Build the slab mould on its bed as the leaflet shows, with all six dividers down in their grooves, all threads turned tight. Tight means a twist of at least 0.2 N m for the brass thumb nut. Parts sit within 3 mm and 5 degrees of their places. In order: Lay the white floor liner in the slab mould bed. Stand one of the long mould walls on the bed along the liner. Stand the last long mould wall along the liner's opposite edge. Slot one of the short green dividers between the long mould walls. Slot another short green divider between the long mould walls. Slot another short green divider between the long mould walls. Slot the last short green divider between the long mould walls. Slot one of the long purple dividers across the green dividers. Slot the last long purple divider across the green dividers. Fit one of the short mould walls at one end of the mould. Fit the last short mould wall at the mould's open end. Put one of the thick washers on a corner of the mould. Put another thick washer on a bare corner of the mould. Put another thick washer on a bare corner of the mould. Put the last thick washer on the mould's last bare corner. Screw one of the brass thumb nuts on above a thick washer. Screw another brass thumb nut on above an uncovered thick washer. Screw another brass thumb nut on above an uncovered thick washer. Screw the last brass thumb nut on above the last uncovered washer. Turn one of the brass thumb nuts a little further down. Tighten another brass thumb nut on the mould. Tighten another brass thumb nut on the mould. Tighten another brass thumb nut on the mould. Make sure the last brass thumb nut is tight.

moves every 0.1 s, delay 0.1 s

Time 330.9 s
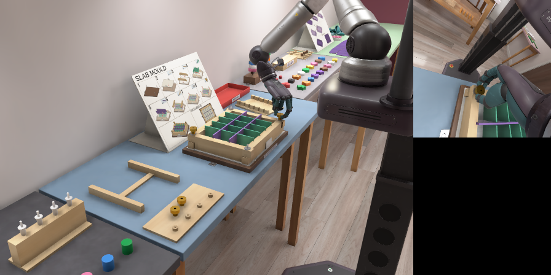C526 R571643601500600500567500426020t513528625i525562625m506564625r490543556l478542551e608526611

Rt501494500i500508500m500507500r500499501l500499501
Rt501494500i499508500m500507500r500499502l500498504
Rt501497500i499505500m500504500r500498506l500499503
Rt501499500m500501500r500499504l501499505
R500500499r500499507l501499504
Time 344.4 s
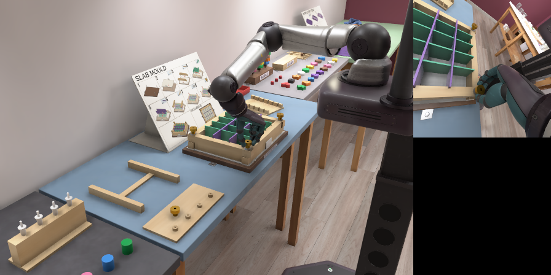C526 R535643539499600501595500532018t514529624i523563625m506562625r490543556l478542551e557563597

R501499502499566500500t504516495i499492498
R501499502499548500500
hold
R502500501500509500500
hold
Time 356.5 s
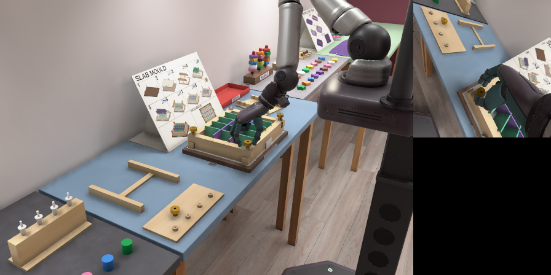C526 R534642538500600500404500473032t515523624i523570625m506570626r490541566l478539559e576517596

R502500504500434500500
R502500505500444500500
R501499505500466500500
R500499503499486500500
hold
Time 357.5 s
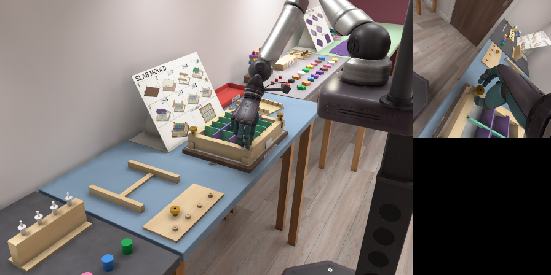C526 R535642540500600500454500411028t515525624i523568625m506567626r490541566l478539559e588526607

Rt500504500i500496500m500496499
R501499500t500499500i500496500m500497500
Rt499500500i500498500m500499500
Rt501511497i499496499m500494498r500500499l501501499
Rt502524492i499490496m500489494r500500497l501501498
Rt503529489i498487495m499486493l501501497
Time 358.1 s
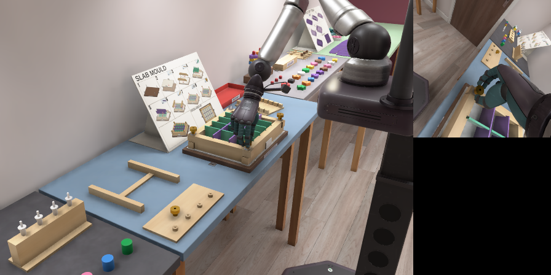C526 R534642540500600500454500411020t515528624i523564625m506563626r490541565l479539559e588526607

Rt502526491r500500497
R501499499500505500500r500500497l500500498
R501499498500516500500m501488495l500500498
R500499498500531500500t502523492m501490496r500500497l500500498
R500499497500548500500t502522493i499489497r500500497l500501498e476472474
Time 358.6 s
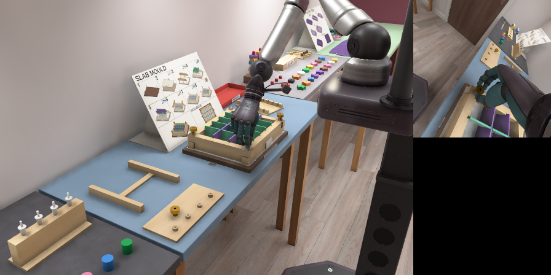C526 R534643540500600500445500417017t515530624i523563625m506561624r490541561l479540555e586523604

R500499497499559500500t502521493i499491497m500491497l500501498
R500499498500565500500t503521493i499493498m500493497r500501497l500501498
R500499499500567500500t505519495i498496499m500494498l500501498
R501499500501568500500t507517495i499497499m500495498
R501500500501567500500i499498499r499501499l500501499e446526474
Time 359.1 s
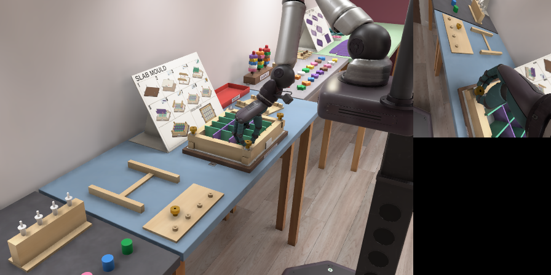C526 R534642540500600498400500504019t511527624i523561624m506560625r491541557l478541552e569519592

R502500499501567499500t508515496m500496498
R501500499501567499500r499501499e455536477
R501500498501567499500t507517495i499496499m499495498r500501499
R501499498501567499500t507519495i499495499m499494498e470536485
R500499498501567499500t507520494i499494498m500493497
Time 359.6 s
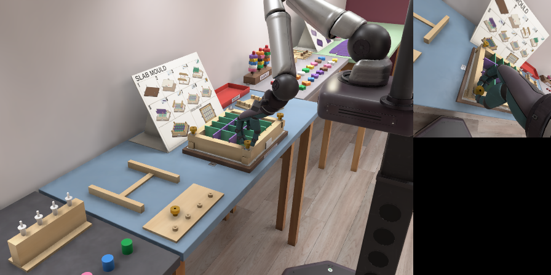C526 R535643540499600499442500582019t513528624i523563625m506561625r490543556l478542551e551533583

R500500498500567500500i499493498m500493497
R500500498500567500500e492529502
R499499499500568500500
R499499499499568500500
R499499500499568500500t505517495e510522518
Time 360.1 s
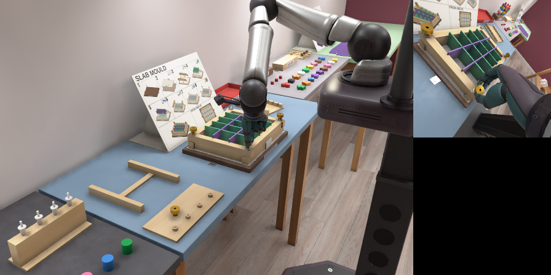C526 R535642540500600500540500592018t515529624i524563625m506561625r490543556l478542551e548545584

R499499500499567500500
R500500500499568500500
R500500500500568500500e527516531
R500499501500558500500
R500499501499536500500
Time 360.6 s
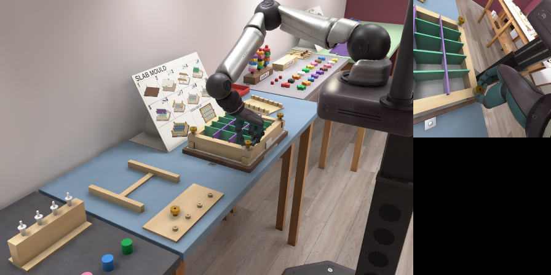C526 R535643539500600501600500506018t516530624i524564625m506561625r490543556l478542551e556552595

hold
hold
hold
Rt503514496i499493498m500494498
Rt501505499i500497499m500498499
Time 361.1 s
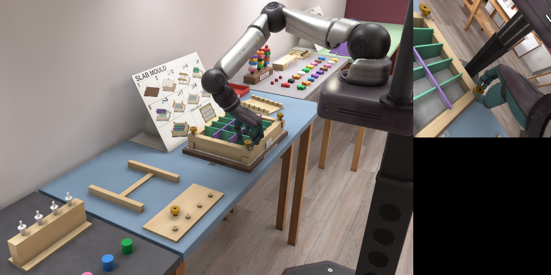C526 R535642539500600500600500492019t516529624i524564625m506562625r490543556l478542551e558553597

Rt500499500i500501500m500501500
Rt500497500i500503500m500503500
Rt500495500i500505500m500505500
Rt500494500i500506500m500508500r500498503l500500502
Rt500497500i500503500m501508499r500498506l501498505
R501500500m501504500r500499504l500499503
Rr500500503l501498505
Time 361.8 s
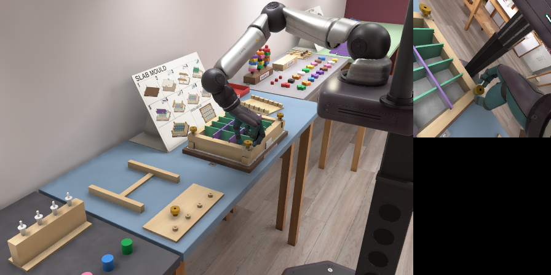C526 R534642540500600500600500492033t515523624i524570625m506571625r490541561l478540555e559553597

Rr500500502l500499504
R501500500500499500500l501499503
R501500500500490500500r500500502l500500502
R501500500500477500500r500500502
R501499500501460501500r500500502l500500501
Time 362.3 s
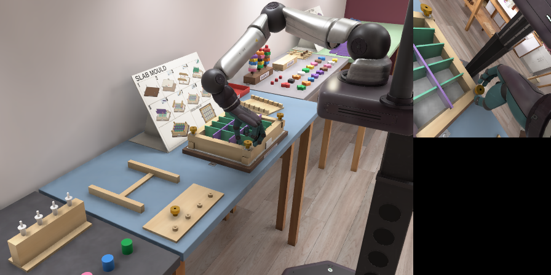C526 R534643540500600500600500503032t515523624i524570625m507571625r490541564l478540559e557552596

R501499500501446501500r500500502
R501499499501437500500e478488475
R502499499501434500500r500499501
R501499500501433500500
R501499500501433500500
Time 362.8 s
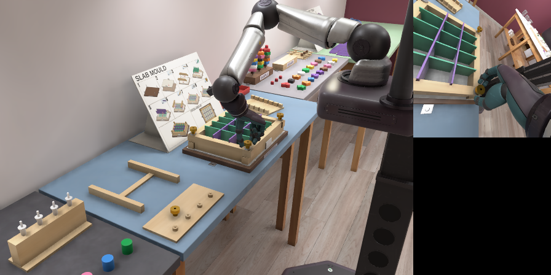C526 R534643540500600500566500575032t515523624i524570625m507571625r490540566l478539559e548546585

R501499500501433500500e497478490
R502499500500434500500
R502499500500434500500
R502499500500434500500e515471505
R502499500501434500500
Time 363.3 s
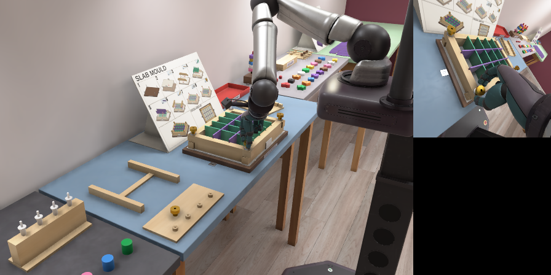C526 R534643540500600500470500595032t515523624i524570625m507571625r490540566l478539559e550535582

R502499500500434501500
R502499500500433501500e538466520
R502499500499433501500
R502499500500433500500e551470525
R502499500500434500500
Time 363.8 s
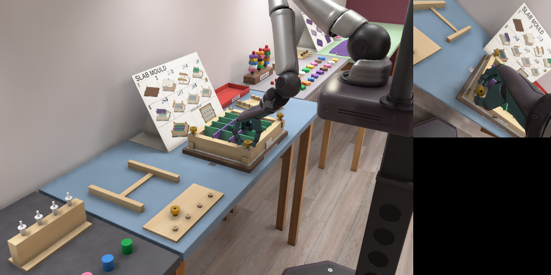C526 R534643539500600500403500523032t515523624i524570625m507571625r490540566l478539559e565520590

R502499501500434500500
R503499502499433500500
R503500503500433500500t499500500
R502500505500436500500
R501500506500455500500
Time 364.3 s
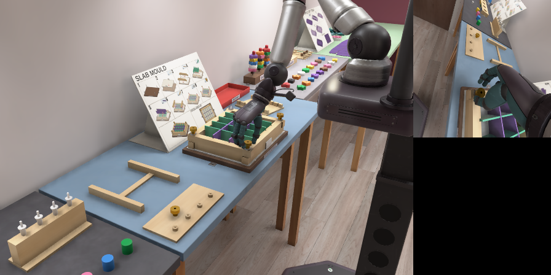C526 R535643538500600501437500422033t515523624i524570625m507571625r490540566l478539559e584521603

R500499505499477500500
R500499502499493500500
hold
hold
Rt500504500i500496500m500495500
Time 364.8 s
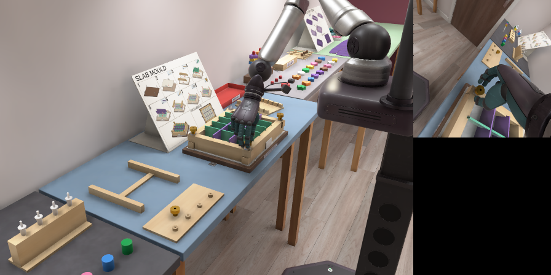C526 R535643540500600500455500411033t515523624i524570625m507571625r490540566l478539559e588527607

Rt500505500
Ri500496500m500495500
Rt500504500i500496500m500495500
Rt500499500i500496500m500495500
Rt501500500i500498500m500499500
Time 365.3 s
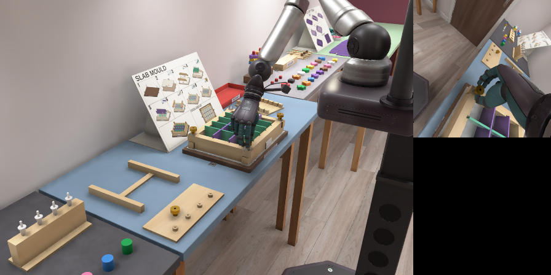C526 R534643540500600500454500411023t515526624i524564625m507563626r490540566l478539559e588527607

Rt501509498i499498499m499497498r500500499l501500499
Rt502518495i499495498m499494497r500500497l501500497
Rt502523493i498492497m499491496
Rt502521493r500500497
R500499499500501500500t502522493i499490497m500490496r500500497l500500498
R500499498500511500500l500500498
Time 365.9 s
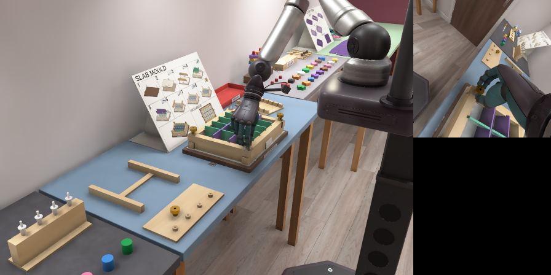C526 R535643540500600500454500411018t515530624i524563625m506562625r490540561l479540556e588527607

R500499498500523500500t503524492i499489497m500489496r500500497l500501498
R501499497500540500500t503525491r500500497l501501498
R500499497500554500500t503524492m499491496l500501498e467470468
R500499498500563500500t503522492i498492497m500492496r500501498l500501498
R500499499500567500500t504521493i499495498m500494497l500500498
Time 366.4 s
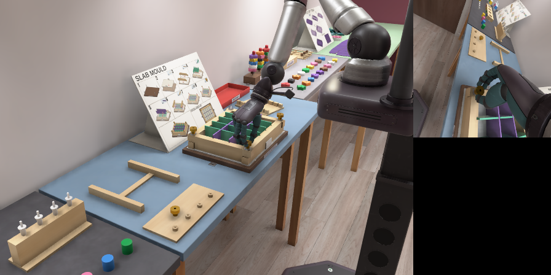C526 R534643540500600499407500463018t512528624i523561624m506560624r490540558l479541553e579517598

R500499499501568500500t505520494i499497499m500496498r500501499l500501498
R501499500501568500500t506519494r499501499e447520472
R501499500502567499500
R501499499502567499500t506519495r500501499e453533476
R501499499501567499500t505520494r500502499
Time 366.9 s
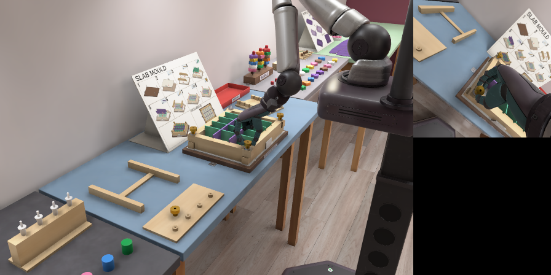C526 R534643540500600499415501552019t513528624i523562625m506561625r490541557l478542551e558525586

R500499499501567500500
R500499499501567500500t505520494i499494498m500494498e474533487
R500499499501567500500
R500499499500568499500
R500499499500568499500e495527505
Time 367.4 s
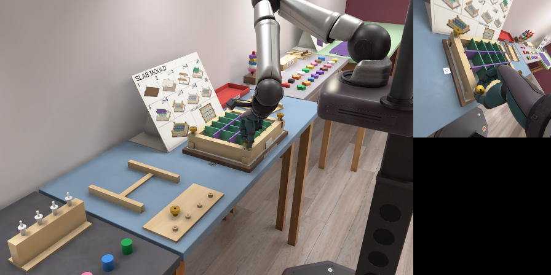C526 R535643540499600500500500600019t513529624i523563625m506562625r490543556l478542551e547538581

R500499500500568500500
R500499500500568500500i499492497m500492496
R500499500500567500500e511520519
R500499500500568500500
R500499501499568500500t504520494i499491498m500491497
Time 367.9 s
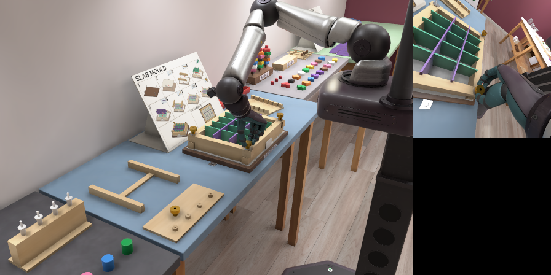C526 R535643539500600501585500552018t515530624i524564625m506562625r490543556l478542551e550548588

R500499501499565500500t504521493i498490497m500491496
R501499501499547500500i498489497e523510524
R501499501500525500500t503520493
hold
hold
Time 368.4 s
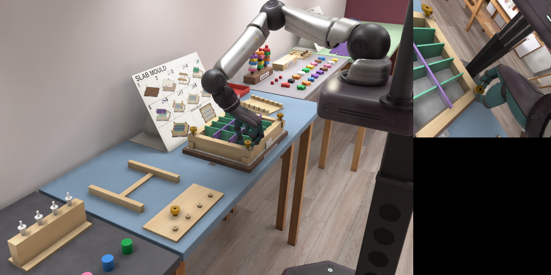C526 R534643539500600500600500493018t515530624i523564625m506562625r490543556l478542551e558551596

Rt503519494i499490497m499491497
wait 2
Rt502511497i499495498m500495498
Rt500501500i500499500m501500500
Rt500498500i500502500m501502500
Rt500496500i500504500m500504500
Rt500494500i500507500m500507500r500499502l500499501
Rt501494500m500508500r500497503l500498504
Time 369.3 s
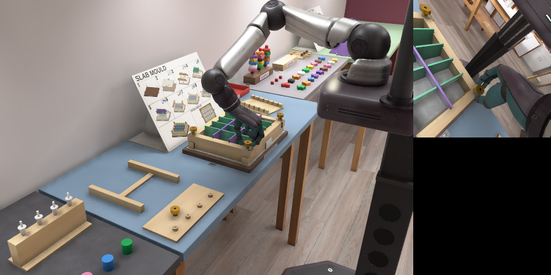C526 R534643540500600500600500492027t515526624i524568625m506567625r490543556l478542551e558551596

Rt500497500i500503500m500505500r500498506l501497504
Rr500499504l501499505
Rr500500503
Rm500499500r500500502l500500503
R501493500r500500502
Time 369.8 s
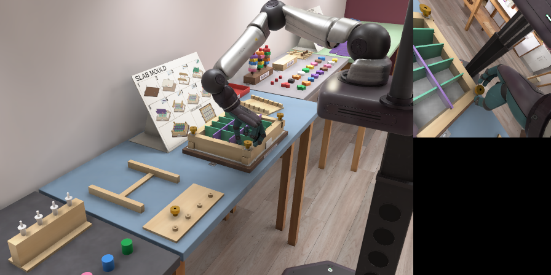C526 R534643540500600500600500492034t515523624i524571625m506572625r490540562l479539557e558551596

R501480500r500500502l500500502
R496469494500496500500r500500502
R487465483500487500500r500500502
R477473470500476500500r500500502
R469490459500468500500
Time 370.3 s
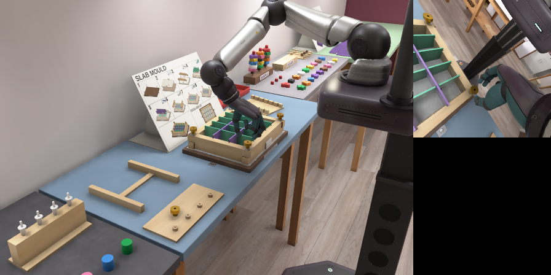C526 R532633536500600500600500502033t515523624i524571625m506571625r490540565l478539559e554545591

R464505454500464500500e452512442
R463513452500463500500
R463515452500463500500e460507430
R463514452500462501500e466502426
R462514453500462501500e473505429
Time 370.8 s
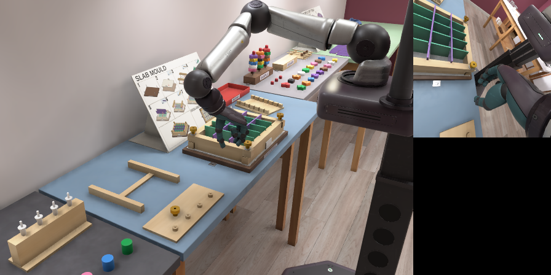C526 R515635516501600500585500553033t515523624i524571625m506571625r490540566l478539559e535548562

R462514453500462501500
R462515453500462501500
R462515453500462501500
R462515453500462501500
R462515453500462501500
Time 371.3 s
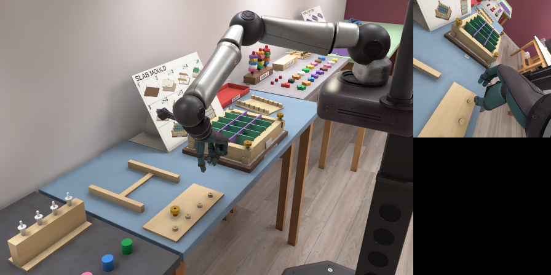C526 R498642494501600500541500591033t515523624i524571625m506571625r490540566l478539559e529554534

R463515453500462502500
R463516454500462502500
R466518459500466501500
R474520469500474501500
R483518481499483501500
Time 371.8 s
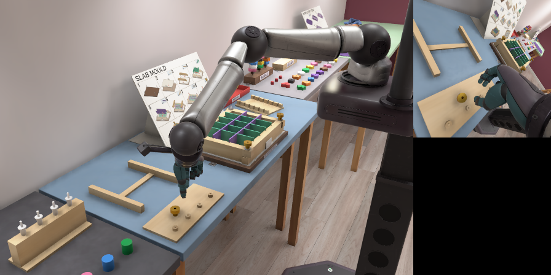C526 R482650474501600501487499599033t515523624i524571625m506571625r490540566l478539559e531561512

R492511492
hold
R501500500500499501500
hold
hold
